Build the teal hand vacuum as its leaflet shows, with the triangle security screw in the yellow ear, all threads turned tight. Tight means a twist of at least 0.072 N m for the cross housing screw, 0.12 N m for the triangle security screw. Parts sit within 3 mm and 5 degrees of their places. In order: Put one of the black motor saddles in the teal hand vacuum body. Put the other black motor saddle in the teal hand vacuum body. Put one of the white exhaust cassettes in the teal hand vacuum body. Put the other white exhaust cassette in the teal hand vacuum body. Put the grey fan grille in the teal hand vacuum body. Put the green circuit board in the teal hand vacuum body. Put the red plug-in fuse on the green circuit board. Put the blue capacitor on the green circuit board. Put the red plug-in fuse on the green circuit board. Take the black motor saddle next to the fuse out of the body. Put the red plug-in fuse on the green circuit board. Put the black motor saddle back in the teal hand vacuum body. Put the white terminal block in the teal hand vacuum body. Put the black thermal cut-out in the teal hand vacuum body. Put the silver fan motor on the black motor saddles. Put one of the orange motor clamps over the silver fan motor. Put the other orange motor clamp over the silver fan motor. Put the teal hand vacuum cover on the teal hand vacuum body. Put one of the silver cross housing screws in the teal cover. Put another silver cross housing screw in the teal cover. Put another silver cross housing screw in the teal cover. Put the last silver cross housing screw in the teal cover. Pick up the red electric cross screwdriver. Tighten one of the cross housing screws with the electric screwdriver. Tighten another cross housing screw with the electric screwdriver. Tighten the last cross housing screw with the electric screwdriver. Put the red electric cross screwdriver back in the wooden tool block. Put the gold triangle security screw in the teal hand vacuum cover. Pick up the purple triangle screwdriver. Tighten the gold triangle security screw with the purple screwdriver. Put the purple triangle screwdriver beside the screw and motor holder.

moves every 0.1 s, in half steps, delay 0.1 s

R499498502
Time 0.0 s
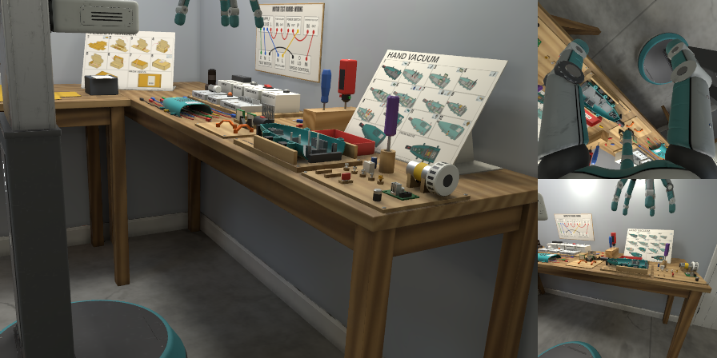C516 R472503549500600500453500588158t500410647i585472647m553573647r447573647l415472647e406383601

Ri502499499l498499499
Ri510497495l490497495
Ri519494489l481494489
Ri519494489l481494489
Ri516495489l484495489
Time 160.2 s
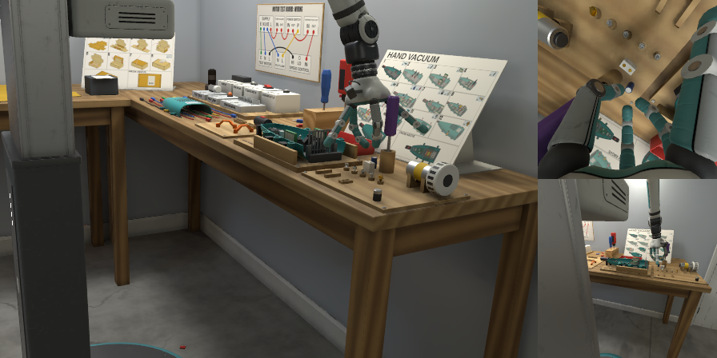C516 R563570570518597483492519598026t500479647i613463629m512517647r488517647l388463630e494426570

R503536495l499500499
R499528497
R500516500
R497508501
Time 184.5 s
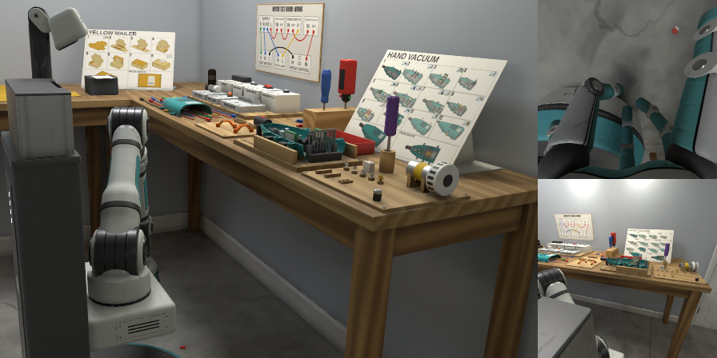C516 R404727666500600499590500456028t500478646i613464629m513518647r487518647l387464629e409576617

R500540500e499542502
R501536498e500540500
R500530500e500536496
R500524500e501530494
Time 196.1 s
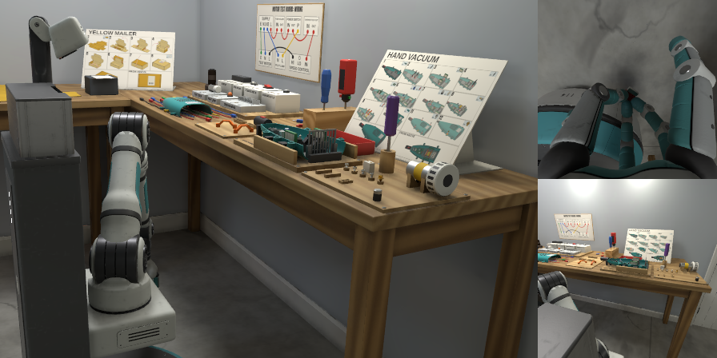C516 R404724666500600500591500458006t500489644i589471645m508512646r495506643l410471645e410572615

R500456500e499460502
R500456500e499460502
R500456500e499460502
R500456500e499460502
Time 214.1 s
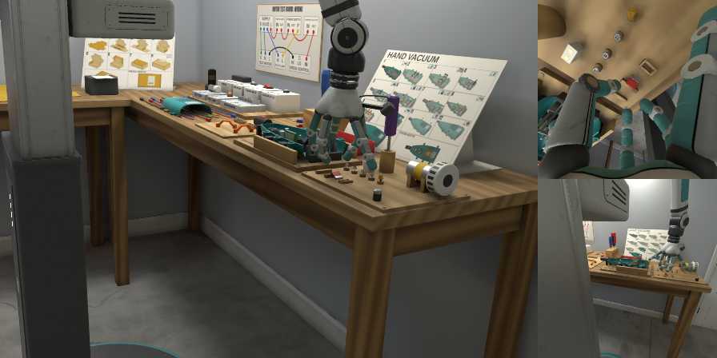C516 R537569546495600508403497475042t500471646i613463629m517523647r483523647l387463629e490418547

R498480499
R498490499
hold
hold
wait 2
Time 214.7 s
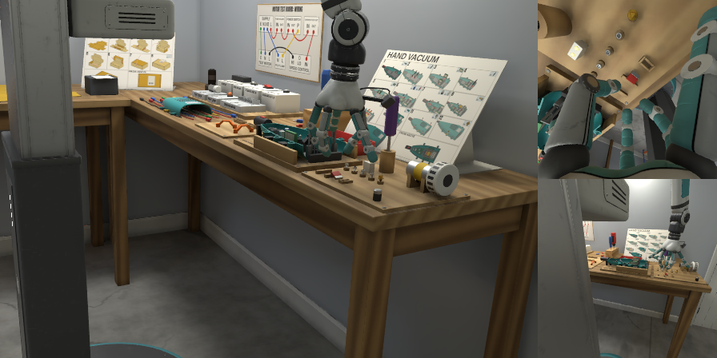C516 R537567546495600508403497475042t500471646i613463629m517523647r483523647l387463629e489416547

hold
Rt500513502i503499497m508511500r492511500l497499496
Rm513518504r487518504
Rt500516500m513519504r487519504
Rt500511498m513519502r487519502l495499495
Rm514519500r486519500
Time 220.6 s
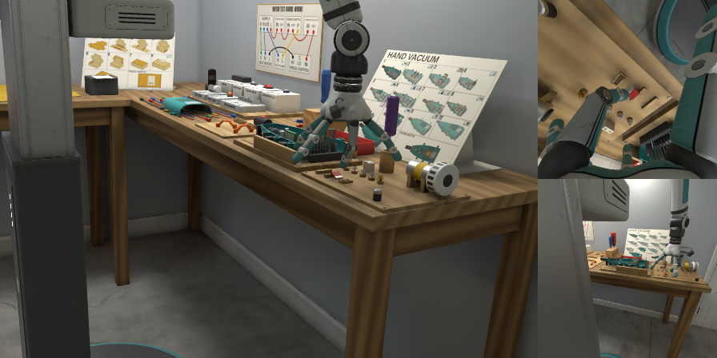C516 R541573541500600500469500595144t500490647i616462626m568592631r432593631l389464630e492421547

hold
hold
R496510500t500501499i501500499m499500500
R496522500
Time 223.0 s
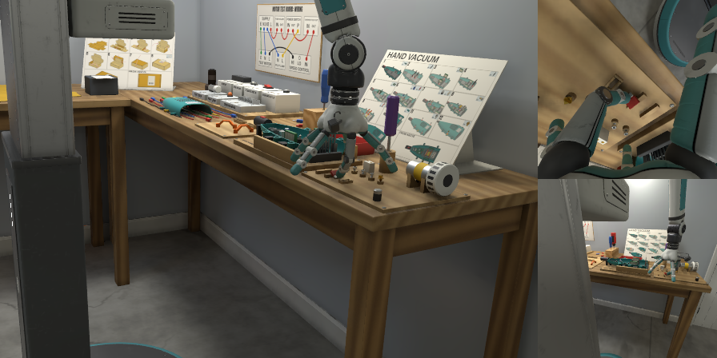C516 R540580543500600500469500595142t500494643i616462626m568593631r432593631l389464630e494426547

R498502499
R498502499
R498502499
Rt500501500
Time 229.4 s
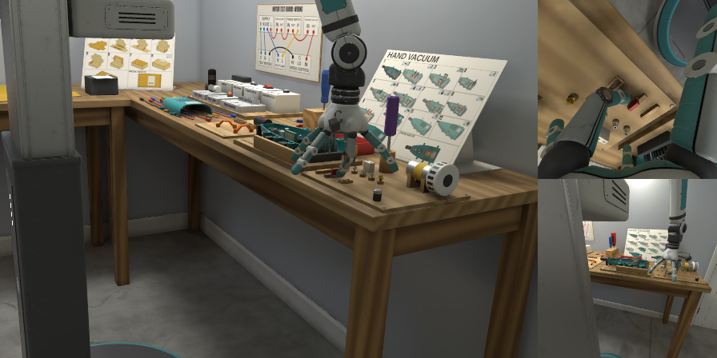C516 R540578542500600500469500595141t500495643i616462626m568593631r432593631l389464630e493424547

R497468501
R500468500
R497476501
R497486501
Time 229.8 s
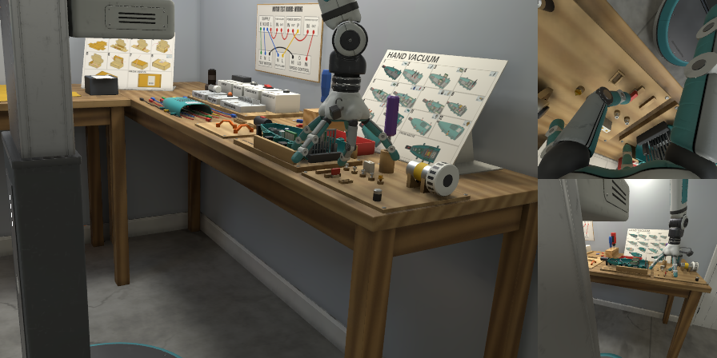C516 R541571542500600500469500595141t500495643i616462626m568593631r432593631l389464630e491419547

hold
hold
R493496503500490500500t500495504i499500500
R489496507500480500500
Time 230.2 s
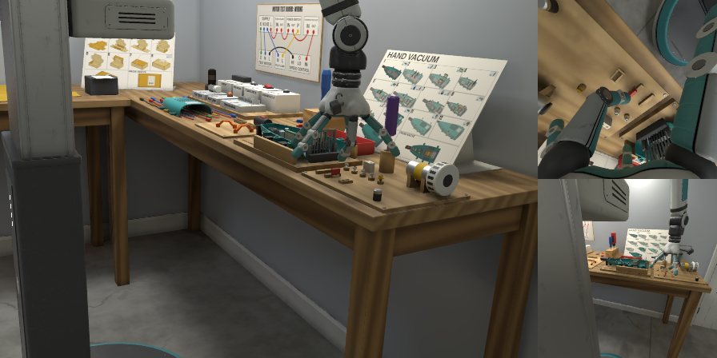C516 R540570542500600500468500595141t500495643i616462626m568593631r432593631l389464630e490419547

R486496510498476499500t500496503i500500499
R486496510498478499500i504499496
R490496505500488500500
hold
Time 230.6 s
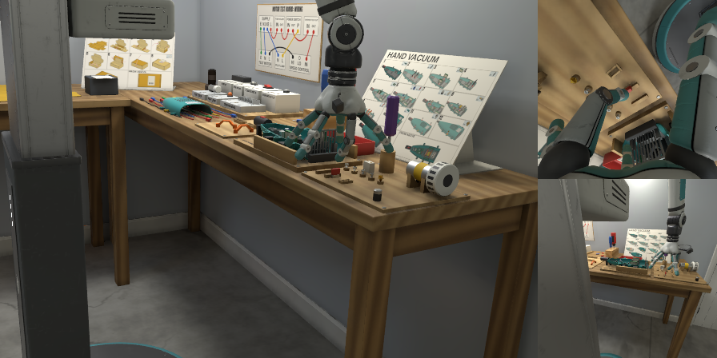C516 R538570544500600499453501588144t500490647i614463628m568593631r432593631l389464630e489417549

Ri501499499
hold
Rt500494500m496495505r504495505
Ri499501501m490486512r510486512
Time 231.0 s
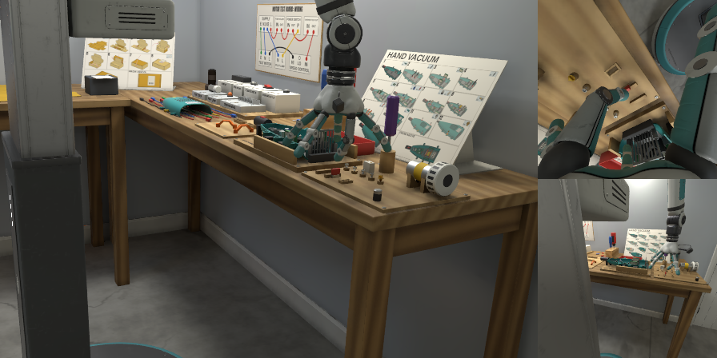C516 R538570544500600499453500588144t500489647i617462625m567592632r432592632l389464630e490417549

Ri499501501m487483513r513483513
Ri498501501m487482512r513483512
Ri497501502m487482510r514482510
Ri497501502m486481508r514481508
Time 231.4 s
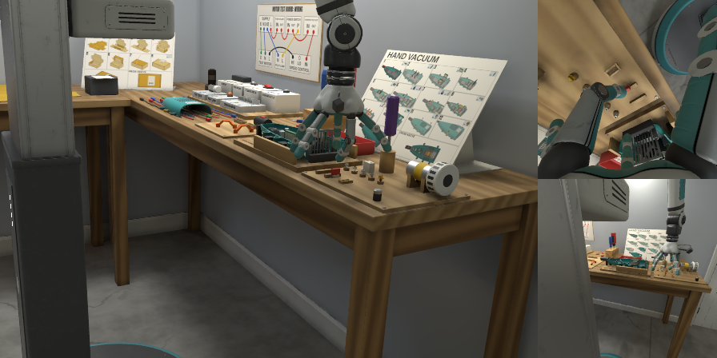C516 R538570544500600499453500588115t500484647i613463628m553573646r447573646l389464630e490417549

Rm486481506r514481506
Rm486481504r514481504
Rm486480502r514480502
Rm486481500r514481500
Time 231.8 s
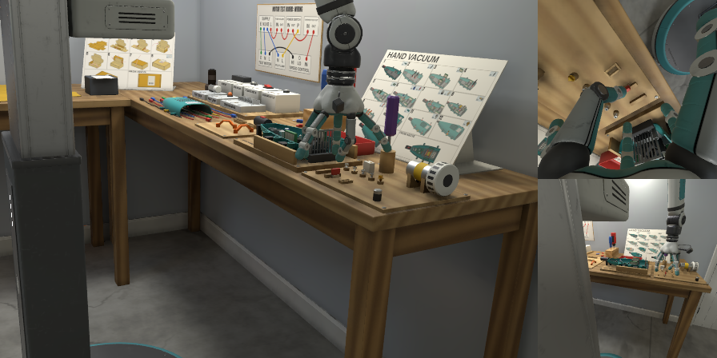C516 R538570544500600499453500588078t500484647i611464630m537551653r463551652l389464630e490417549

Rm486481499r514481499
Rm487482498r512483498
Rm489484498r511485498
Rm489485497r510486497
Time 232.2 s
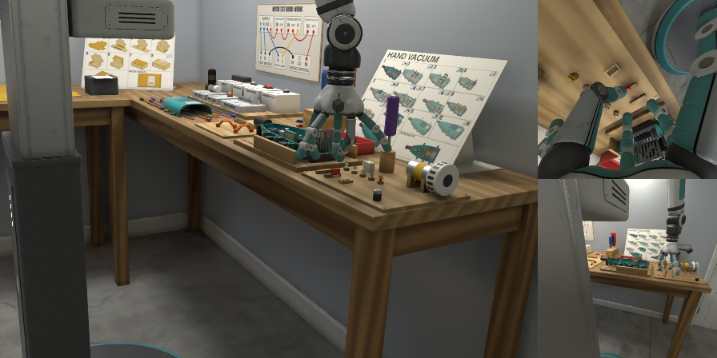C516 R538570544500600499453500588044t500484647i611464630m521529651r478530651l389464630e490417549

Rm490486496r510487497
Rm491488496r509487496
hold
Rr504494498
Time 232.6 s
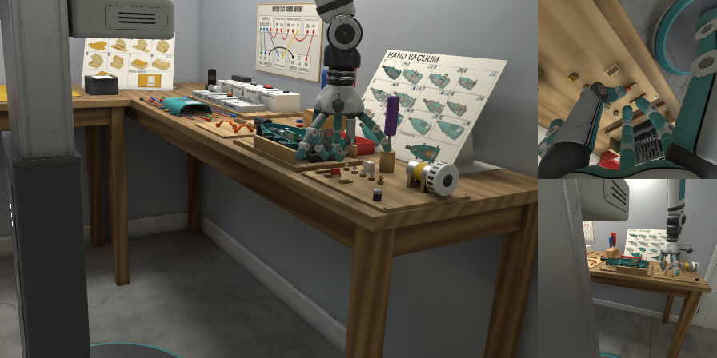C516 R538570544500600499453500588020t500484647i611464630m511515647r488516647l389464630e490417549

hold
hold
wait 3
R497510501
R497518501500502500500
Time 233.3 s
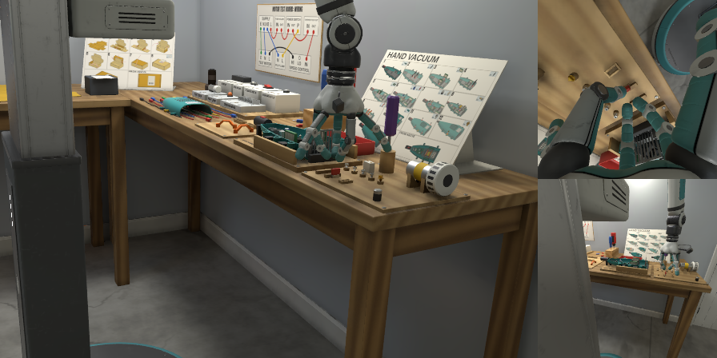C516 R538570544500600499453500588017t500484647i611464630m510514647r490513646l389464630e490418549

R498520499
R498516499
R498514499
R498512499
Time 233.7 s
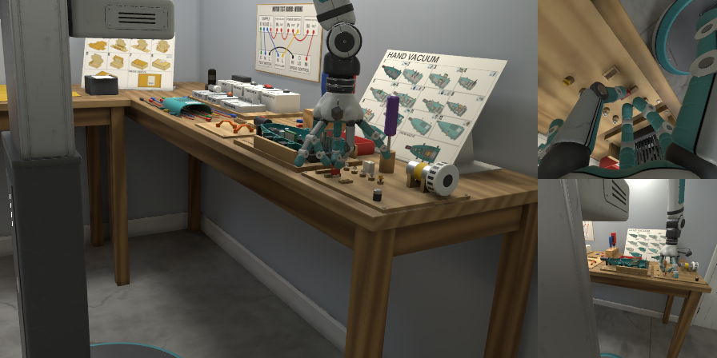C516 R538575544500600499454500589017t500484647i611464630m510514647r490513646l389464630e492421548

R497510501
R497506501
R498502499
R498502499
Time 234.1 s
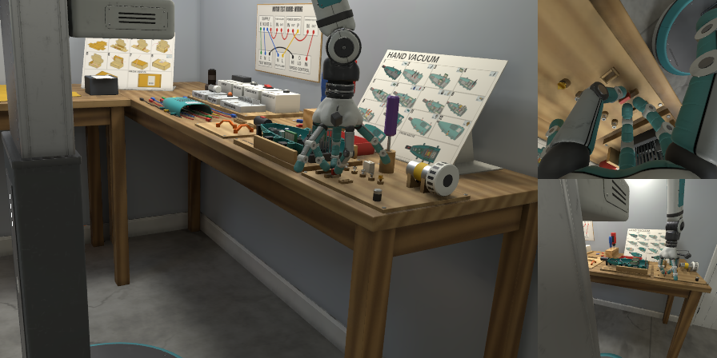C516 R538577544500600499454500589017t500484647i611464630m510514647r490513646l389464630e493422548

hold
hold
hold
Rt500504500m497496500r503497500
hold
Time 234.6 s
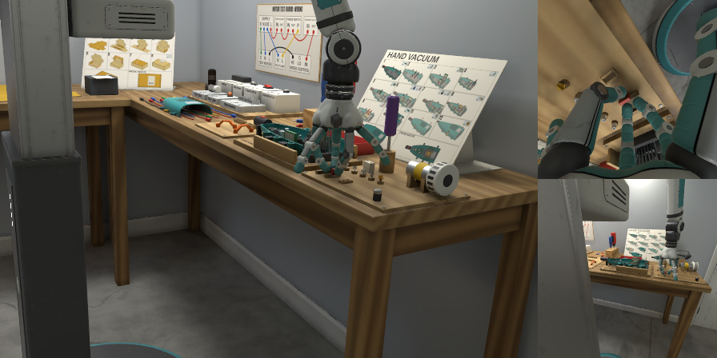C516 R538577544500600499454500589016t500484647i611464630m510513647r491513647l389464630e493423548

Rr502497500
hold
hold
hold
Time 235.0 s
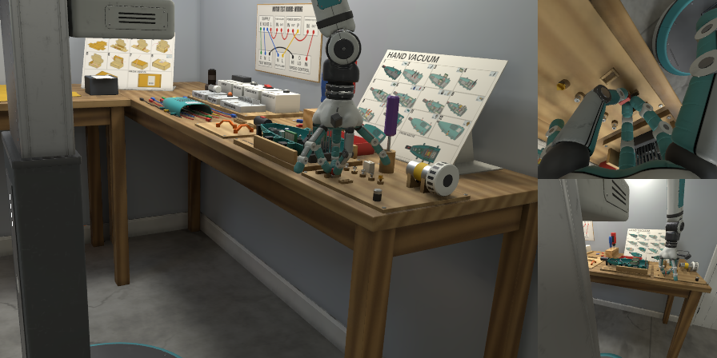C516 R538577544500600499454500589009t500488647i611464630m507510647r492510647l389464630e493423548

hold
hold
hold
Rt500502500m499498500r502498500
hold
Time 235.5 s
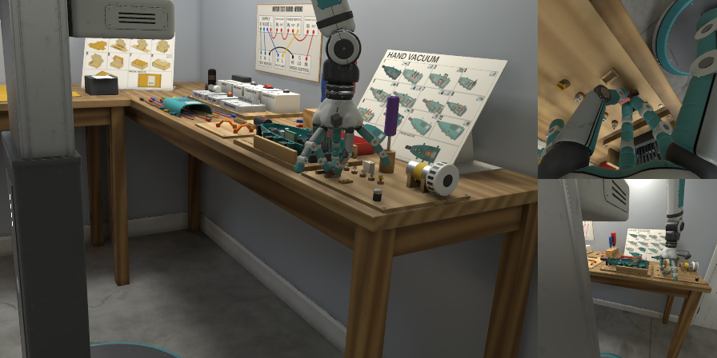C516 R538577544500600499454500589009t500488647i611464630m507510647r492510647l389464630e493423548

hold
Rt500502500
Rt500503499
Rt500504499
Rt500504498m498499499
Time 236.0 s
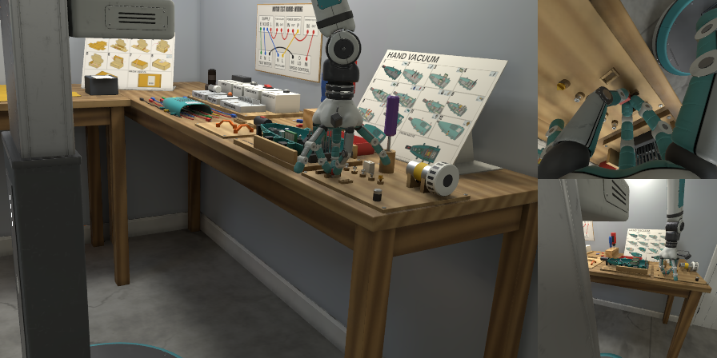C516 R538577544500600499454500589007t500490647i611464630m507509648r493509647l389464630e493423548

Rm497498498r502498499
Rm496497497r503497498
Rt500503497m495496496r504495497
Rt500502497m494495495r505494496
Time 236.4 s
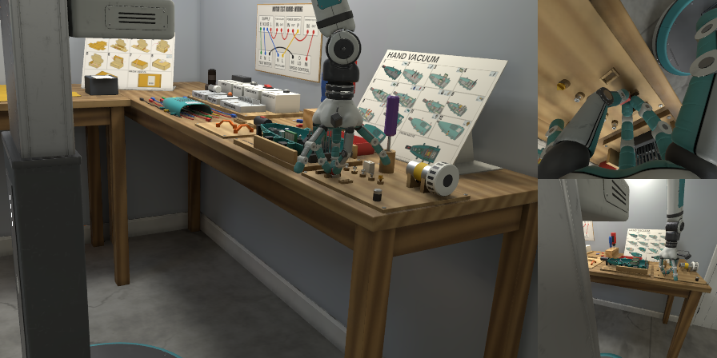C516 R538577544500600499454500589006t500490647i611464630m507509647r493509647l389464630e493423548

Rm493494495r506494495
Rr505495497
Rt500503499m497497498r503498499
Rt500505500m499500500r502499500
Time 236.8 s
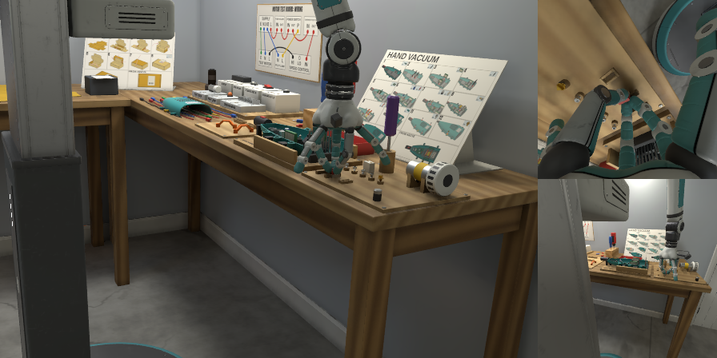C516 R538577544500600499454500589005t500489646i611464630m506508646r493507647l389464630e493423548

Rt500506500
Rt500507499m499500500
Rr504497498
Rm497497499r505495497
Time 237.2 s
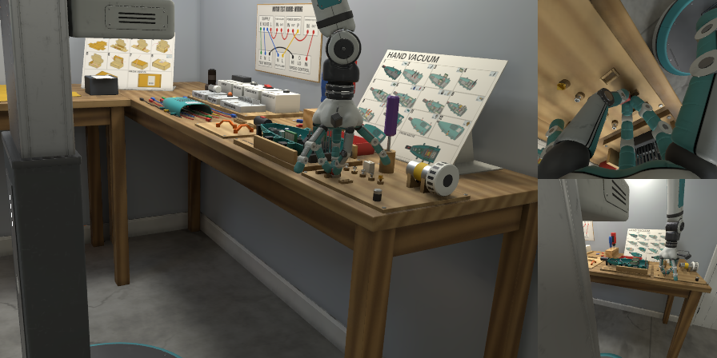C516 R538577544500600499454500589006t500491648i611464630m507510647r493509648l389464630e493423548

Rt500503496m496495498r507492495
Rt500502495m494494497r508490494
Rt500500493m494493495r509488492
Rm496497497r510488491
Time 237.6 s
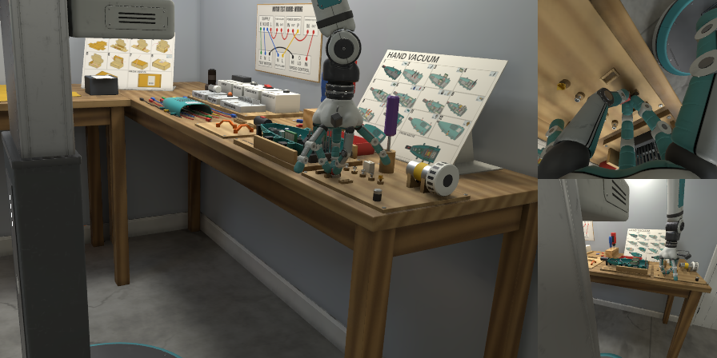C516 R537577544500600499454500589004t500489646i611464630m507508648r494507647l389464630e493423548

hold
Rt500505503m499502500r501502500
R498496499t500512501r500504501
R500490496502500501500r501506501
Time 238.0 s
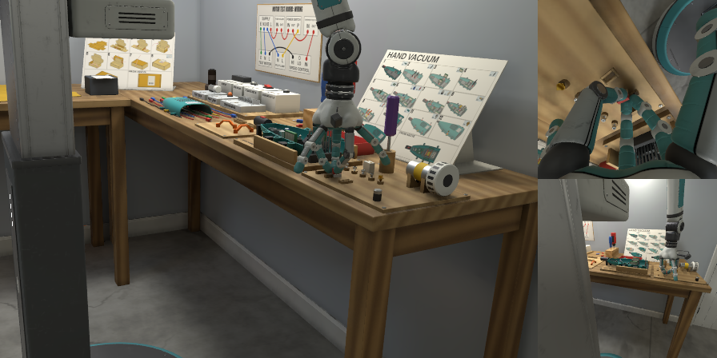C516 R538577544500600499454500589005t500487646i611464630m508507647r494506647l389464630e493423548

R502486492503498502500t500510497
R506490483508494502500m497497498r504499497
R510496476511490505500m495494496r505494495
R510498473513488506500m493491494r506489493
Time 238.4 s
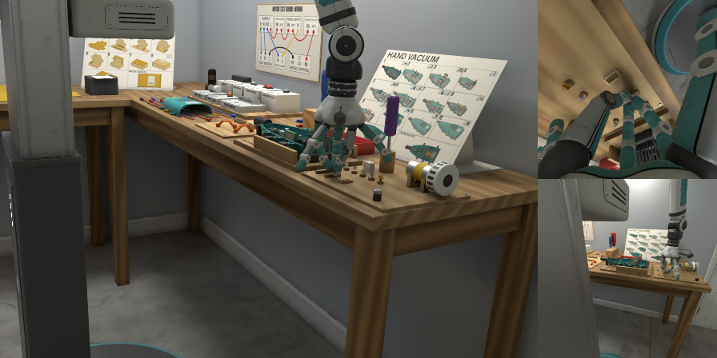C516 R539575542498600504451496587006t500494647i611464630m508511648r494512648l389464630e493423545

R510498476513488506500
R507498476511490505500
R506498483510492504500m498497499r502495499
R502498489m497496498r503493498
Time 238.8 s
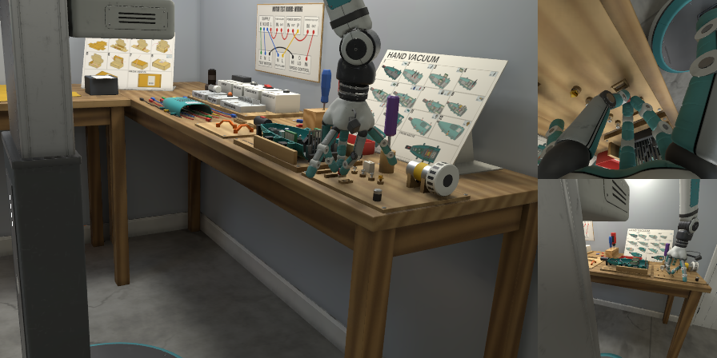C516 R541575537493599512445486582005t500492648i611464630m507510647r494509647l389464630e493426539

R499500497m496495498r504490498
Rm494493496r505488496
Rm493491494r506486493
Rm492490492r507486491
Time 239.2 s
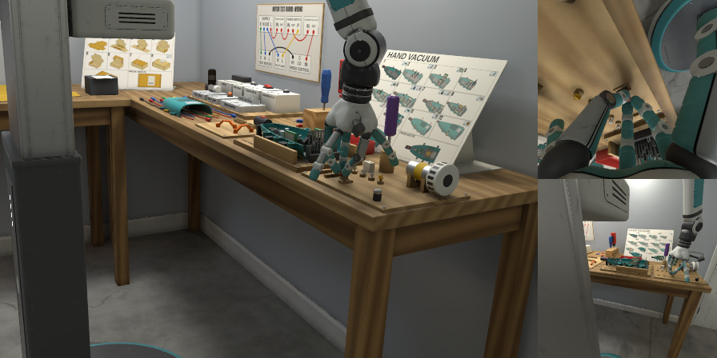C516 R541575536493599513444485581004t500492648i611464630m507509648r494508649l389464630e494426539

R498500499
hold
R497498501496496500500
R497496501490494496500
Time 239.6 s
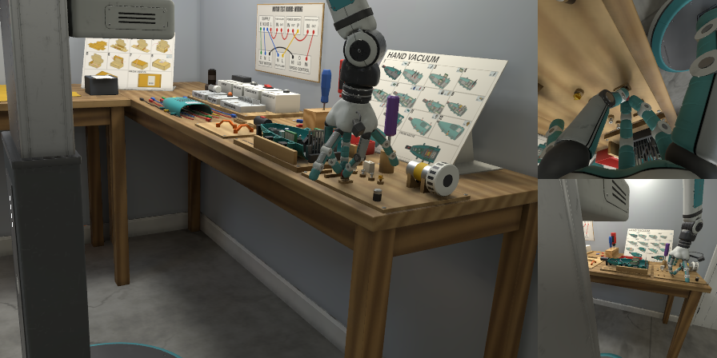C516 R542575536493599513444485581003t500489649i611464630m506507646r493505648l389464630e494426539

R497496501490492494500
R497494501490492494500
R498494499489492495500
R499496497489492495500
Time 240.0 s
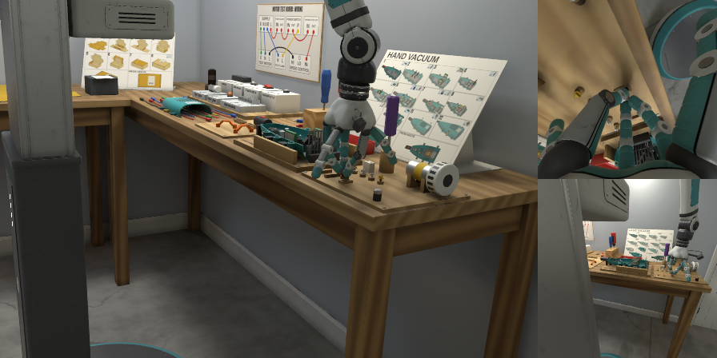C516 R542575536496600505438493579003t500489649i611464630m506507646r493505648l389464630e493424542

R499498497489492495500
R499498497490494496500
hold
R498500499
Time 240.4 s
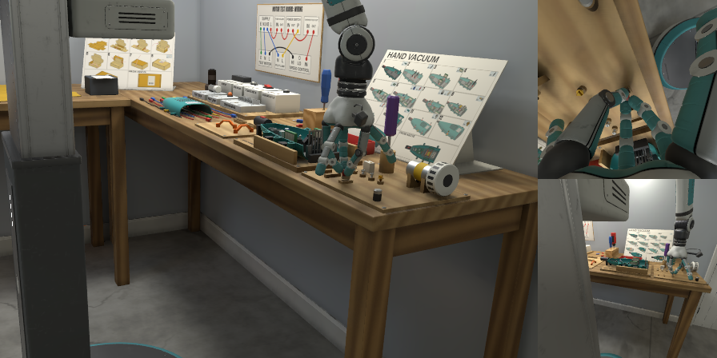C516 R542575535498600498434501576003t500489649i611464630m506507646r493505648l389464630e493423544

hold
hold
hold
R497498501496486495500
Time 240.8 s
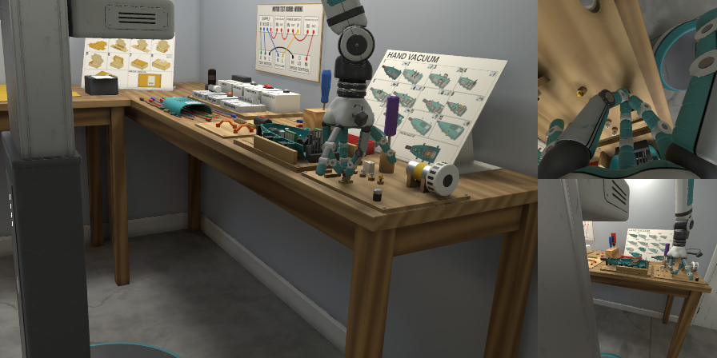C516 R542575535498600497435501576003t500489649i611464630m506507646r493505648l389464630e493423544

R494500501492474490500
R494502501495478490500
R496504502497488493500
R497504501496494495500
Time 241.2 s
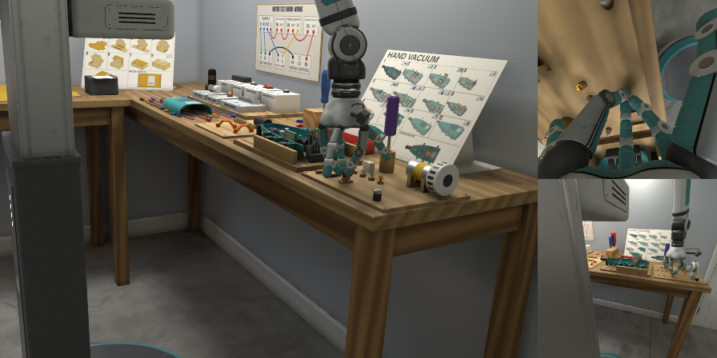C516 R542576535505600494424508565003t500489649i611464630m506507646r493505648l389464630e492422545

R497504501
R497502501498500499500
hold
hold
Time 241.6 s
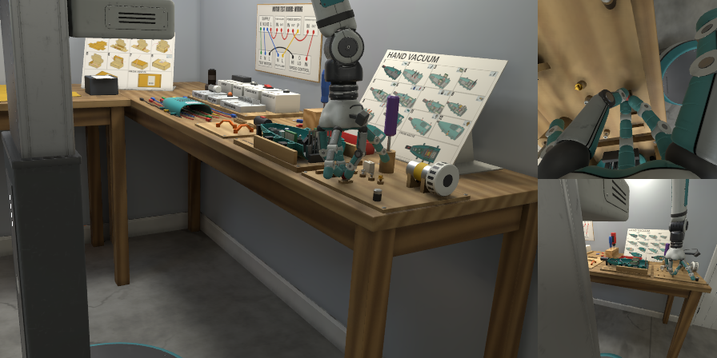C516 R542577535506599492424510564003t500489649i611464630m506507646r493505648l389464630e493423546

Rt500497499m506508500r497504500
Rt500487499r494508501
Rt500487499
Rt500486499m504506501r495507501
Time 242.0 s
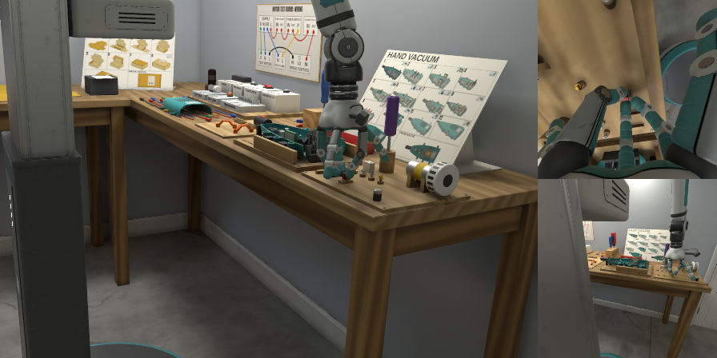C516 R542576535506599492424510564018t500480648i611464630m510513646r489510648l389464630e493423546

Rt500499500m500501501r500502500
Rt500505500r502501499
Rt500508499m498498500r503500498
Rt500506499
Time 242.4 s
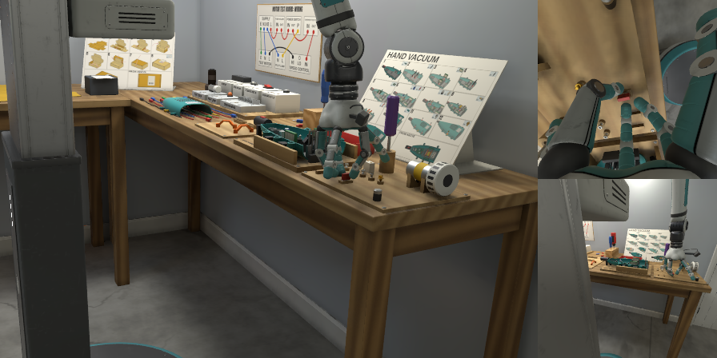C516 R542576535506599492424510564020t500480648i611464630m511514646r489513648l389464630e493423546

Rm499499500
hold
hold
R498488499
R498480499
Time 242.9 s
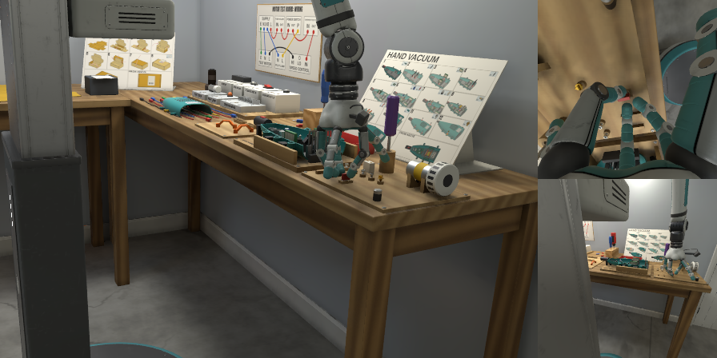C516 R542576535506599492424510564017t500483647i611464630m510513646r490513647l389464630e492422546

R500482500502510501500
R500490500505518503500
R502494501508524502500
R502496501508528502500
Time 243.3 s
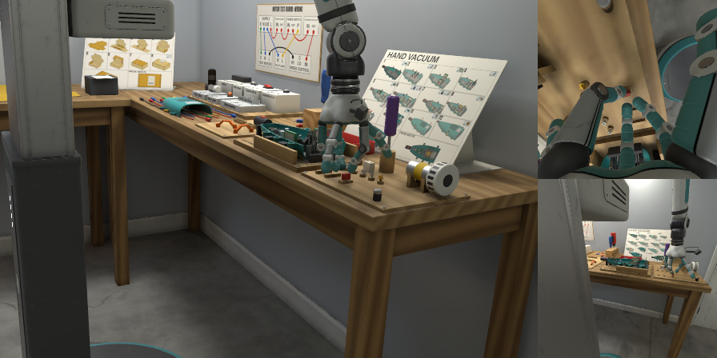C516 R542573535505600494430507571017t500483647i611464630m510513646r490513647l389464630e491421545

R502496501507528504500
R502496501507526504500
R502498501505522503500
R500498500503516502500
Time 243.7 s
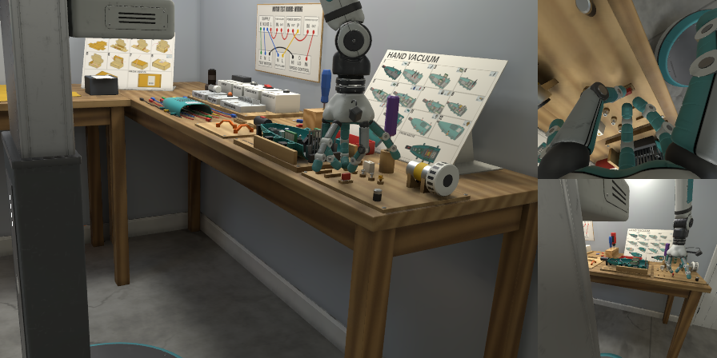C516 R543573535501600499446502584017t500483647i611464630m510513646r490513647l389464630e492422544

R498498499502510501500
R498498499
hold
hold
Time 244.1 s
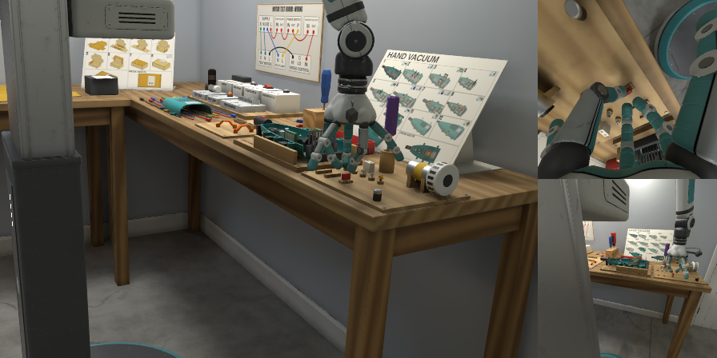C516 R543573535500600500451500587017t500483647i611464630m510513646r490513647l389464630e492422543

Rt500512497m497497500r503497500
hold
hold
Rt500504499m499498500
hold
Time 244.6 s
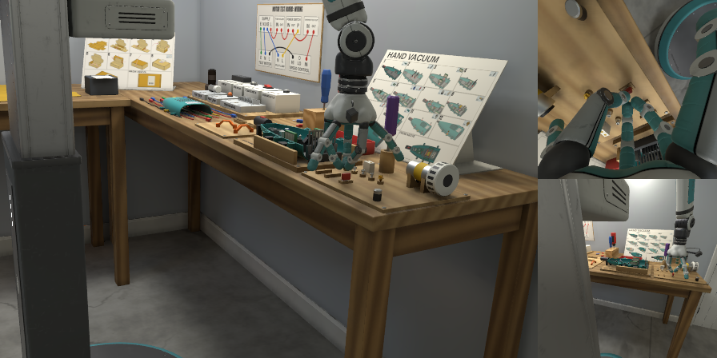C516 R543573535500600500451500587004t500495644i611464630m508511647r493510647l389464630e492422543

hold
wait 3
R499504497500502500500
R499510494502506501500
R498510496
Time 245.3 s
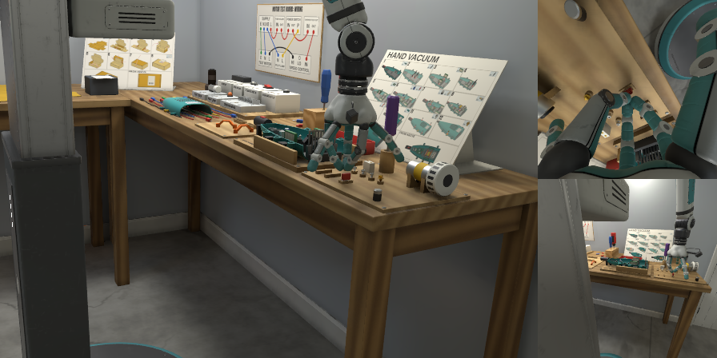C516 R543574535500600500453500588004t500496644i611464630m508510647r493510647l389464630e493423543

R498506499
R497506501
R497506501
R497506501
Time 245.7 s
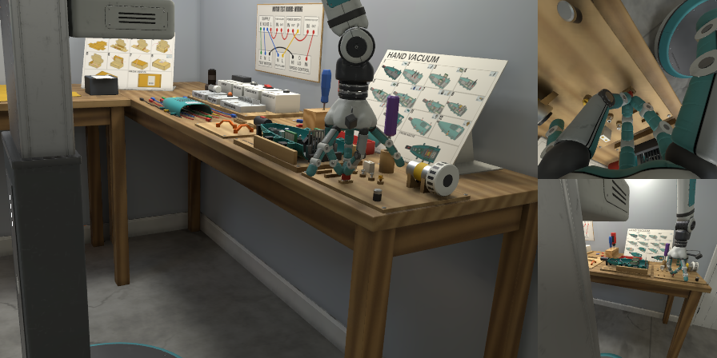C516 R543576535500600500453499589004t500496644i611464630m508510647r493510647l389464630e493424543

R497508501m499499500
R498508499t500499501m498499499
Rt500498502r500499499
Rt500497503m498498498r500498499
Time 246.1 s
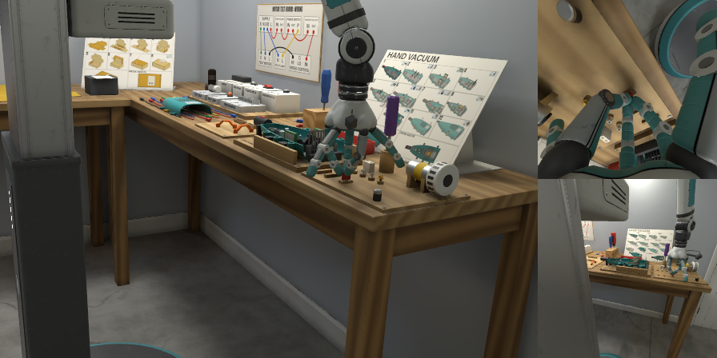C516 R543576535500600500453500589003t500497644i611464630m507511647r493511647l389464630e493425542

Rt500495504m498497498r500497499
R497508501t500494504m498496498r500496499
R497512501
R497518501
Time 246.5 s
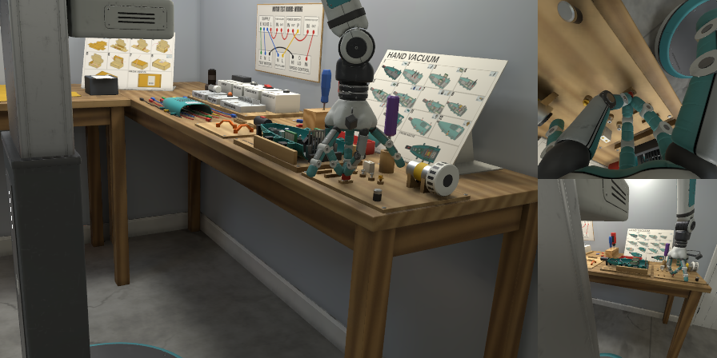C516 R543576535500600500453500589003t500497644i611464630m507510647r493510647l389464630e493425542

R497522501t500498500m500499500r500499500
R496524502
R496524502t500495501m499498499r500498499
Rt500493504m499495498r499495498
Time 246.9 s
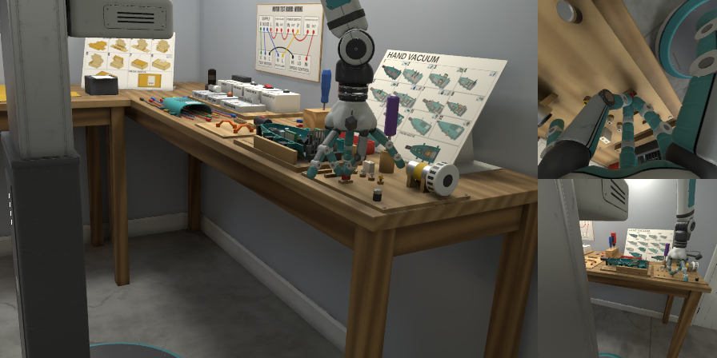C516 R543577534500600500453500589005t500498641i611464630m508513648r493513648l389464630e494426542

Rt500490507m498492497r500492497
Rt500488509m498490496r500489496
hold
R500510500t500509495m500502500r501501500
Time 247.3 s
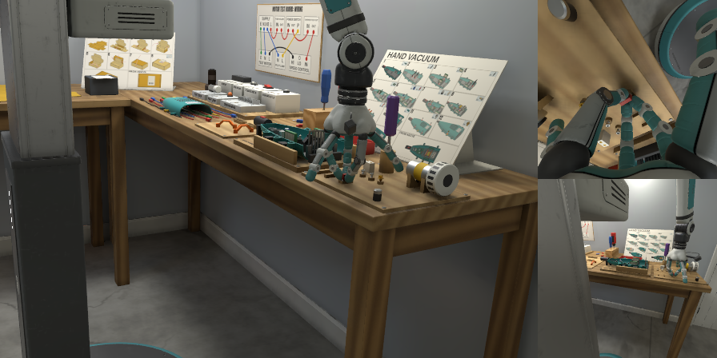C516 R543579535499600500453499588005t500485650i611464630m507505645r493505645l389464630e494427543

R499512497t500519488m501508503r501508503
R498514496t500526481m501514505r500513505
R496518500t500528476m501516506r499516506
Rt500528475m500516506r499515506
